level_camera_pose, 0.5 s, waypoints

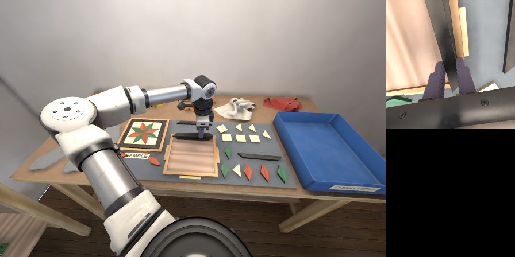R 35 481 456, -1 100 1, -1 -1 100, 19. Base. Camera 547, 0 71 71, 100 0 0
R509620364499600501499499600019 B500500500

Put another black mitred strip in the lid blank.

R507621335500600500489499599016
